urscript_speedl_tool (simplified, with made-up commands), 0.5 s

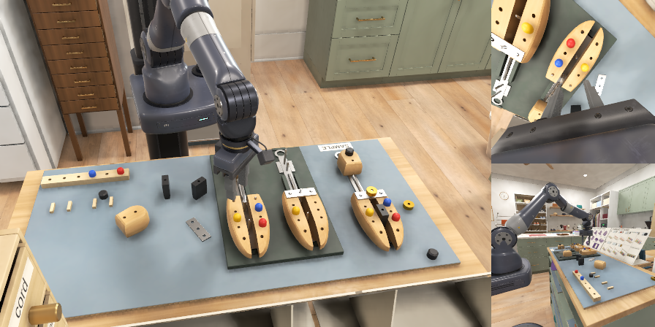R -12 644 684, 0 100 0, -50 0 -87, 42. Base. Camera 766, 1 64 77, 100 -1 0

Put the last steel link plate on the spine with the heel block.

speedl(in_tool([-0.114, 0.128, 0.122, 0.00, 0.01, 0.73]), a=5)
rq_move(158)
set_base([0.000, 0.000, 0.000])
